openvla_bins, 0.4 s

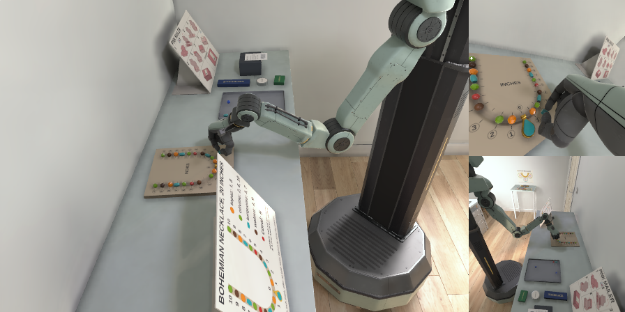R -49 -16 1262, -1 80 61, -62 -48 62, 0, tips 22 41 129, 25 67 131, 8 53 81, -13 50 71. Base. Camera 859, -8 -75 -65

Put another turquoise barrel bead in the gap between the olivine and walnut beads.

97 176 88 125 121 127 0 128 128 128 128 128 128 128 128 128 128 128 128 128 128 128
